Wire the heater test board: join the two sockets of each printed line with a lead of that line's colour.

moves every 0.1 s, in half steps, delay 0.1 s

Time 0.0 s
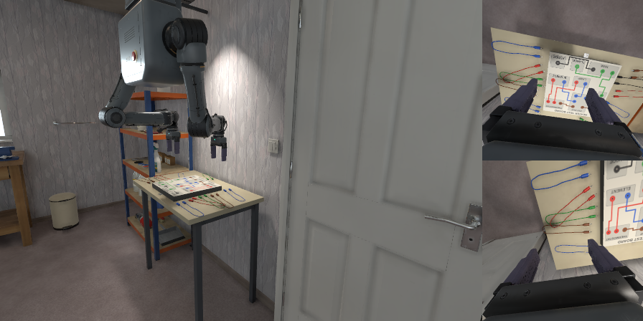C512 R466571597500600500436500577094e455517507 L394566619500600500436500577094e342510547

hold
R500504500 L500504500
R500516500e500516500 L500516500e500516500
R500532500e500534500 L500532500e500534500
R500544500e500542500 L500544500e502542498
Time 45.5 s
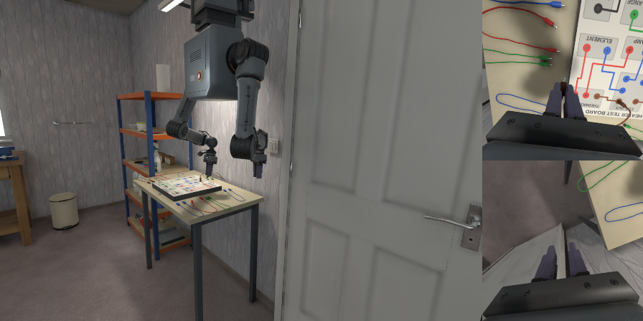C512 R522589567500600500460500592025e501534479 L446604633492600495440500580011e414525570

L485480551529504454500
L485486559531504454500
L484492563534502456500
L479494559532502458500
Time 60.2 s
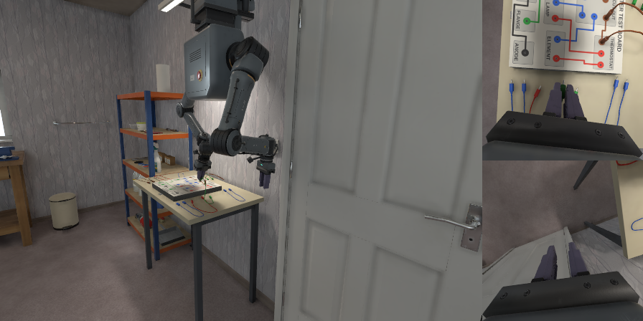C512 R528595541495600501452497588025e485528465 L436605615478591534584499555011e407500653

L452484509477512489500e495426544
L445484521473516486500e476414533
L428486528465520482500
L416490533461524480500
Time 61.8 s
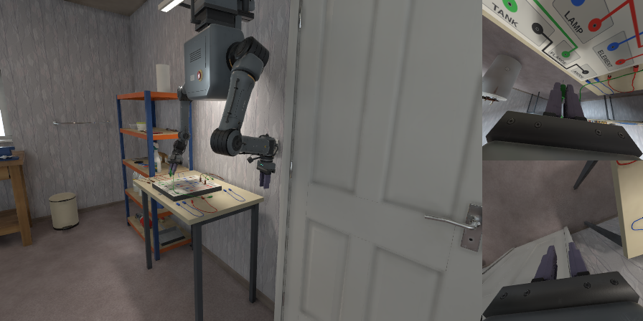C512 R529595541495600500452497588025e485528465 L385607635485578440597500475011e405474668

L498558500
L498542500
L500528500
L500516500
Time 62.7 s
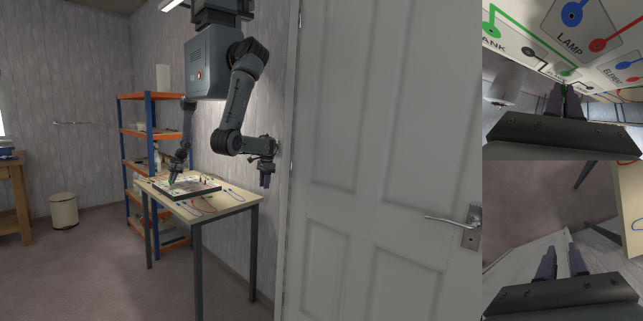C512 R529595541495600500452497588025e485528465 L384620635481578441595500470011e410490663

L500520500
L502520498
L500516500
L500514502
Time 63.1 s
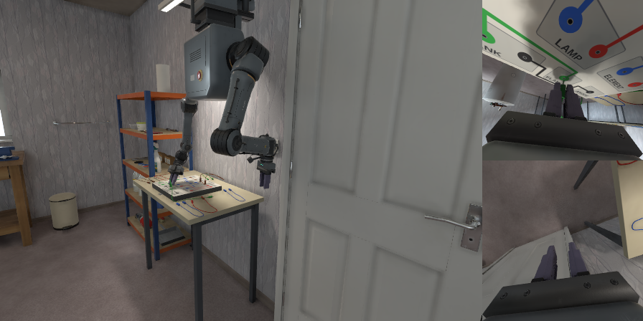C512 R529595541495600500452497588025e485528465 L384624635482578440595499470011e412493662

L500512502
L500508500
hold
hold
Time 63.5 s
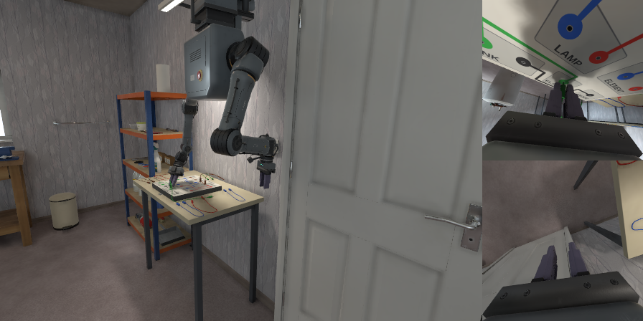C512 R529595541495600500452497588025e485528465 L384626635482578440595499470011e413496660

hold
L502508500504500500500
L506514500
L506518500504502498500
L508520500
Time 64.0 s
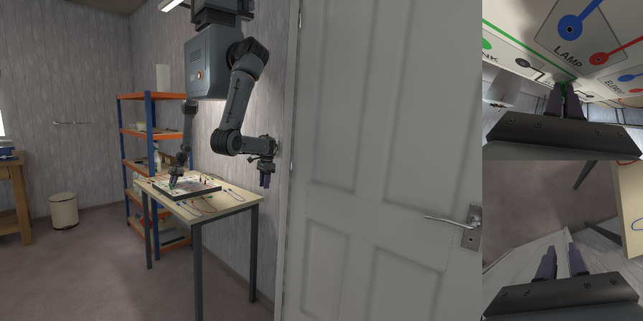C512 R529595541495600500452497588025e485528465 L384626635481579441595500470011e413496660

L508518500504500498500
hold
hold
L504506500
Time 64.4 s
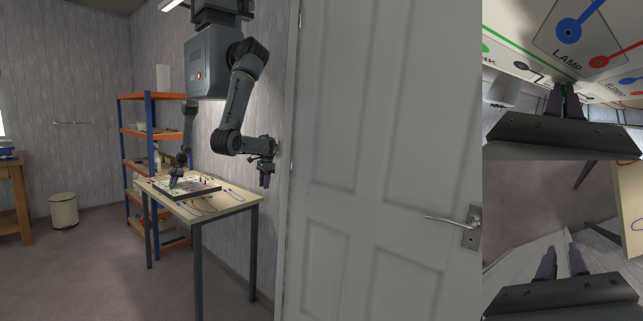C512 R528595541495600501452497588025e485528465 L384628635481579441595500469011e413498659

L502500500
L500498500
hold
hold
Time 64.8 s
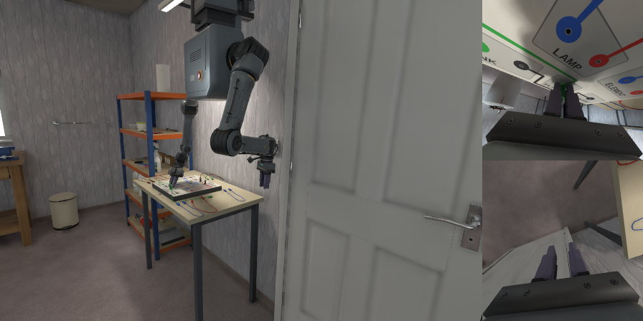C512 R529595541495600500452497588025e485528465 L384628635482580442595500469011e412497660

L502498500500500500514
hold
hold
hold
hold
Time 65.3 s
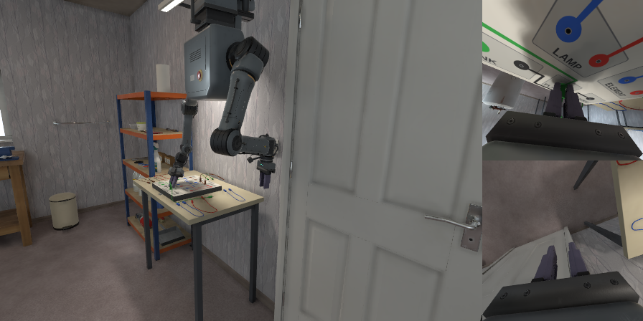C512 R529595541495600500452497588025e485528465 L384628635482580443595500469017e412496660

hold
L500482506
L503450516
L505422526
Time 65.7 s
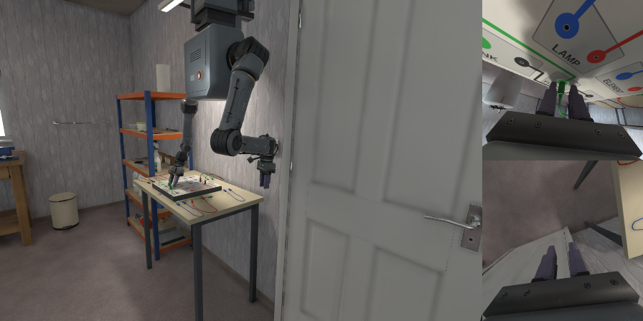C512 R529595541495600500452497588025e485528465 L385624636482580442595500469025e412494661

L507406524
L516406501497504490500
L530418470499514474500
L545444445500520464500
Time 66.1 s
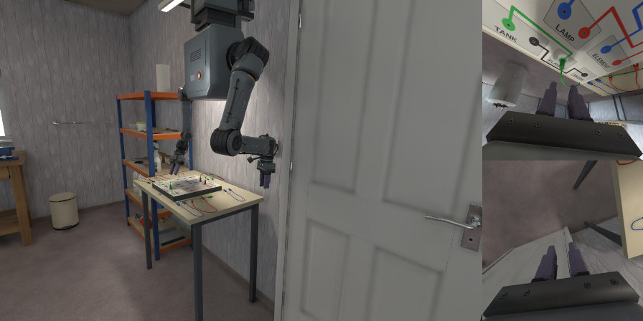C512 R529595541495600501452497588025e485528465 L388604638485581443594494466025e406474668

L554474431502522458500
L560502424503522456500
L560520426507520454500
L564526430511518453500
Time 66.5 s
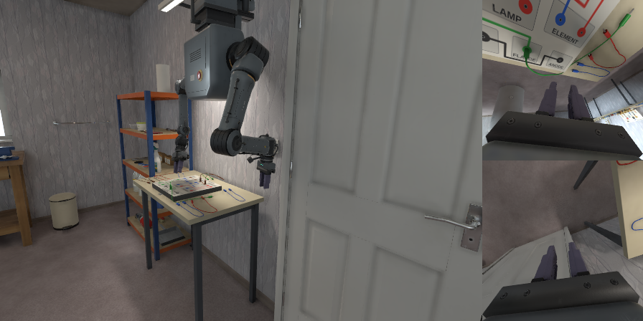C512 R529595541495600500452497588025e485528465 L400600623502584446580467450025e402464669

L566524432515516455500e506538494
L569518438520514457500
L571512446524512457500
L567504452526510458500
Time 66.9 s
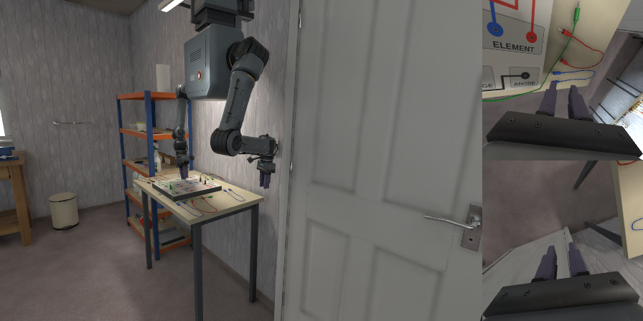C512 R529595541495600500452497588025e485528465 L415605609525586456559450436025e402472667

L568498462530508460500
L565492474536504464500
L557484485540502470500
L548494497545498473500
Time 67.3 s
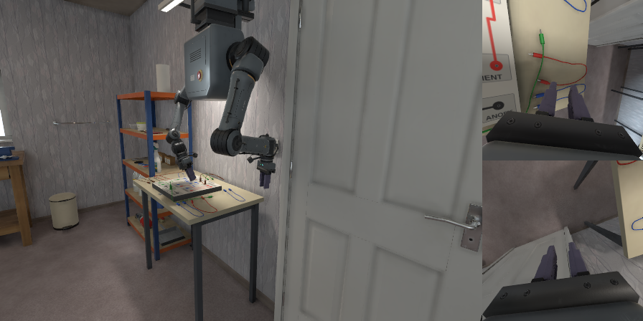C512 R529595541495600500452497588025e485528465 L430604601548584475541454421025e401483662

L539518512547494479500
L523538519543492485500
L511554525540492492500
L503556526534492496500
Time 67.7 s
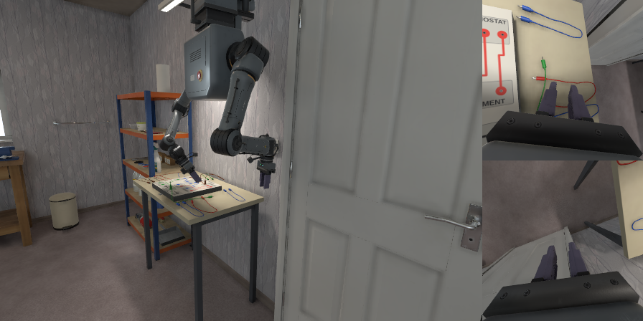C512 R529595541495600500452497588025e485528465 L437609604559580505539477411025e400497651

L499546522526494500500
L493532520522494503500
L491522521520494503500
L491512515516494503500
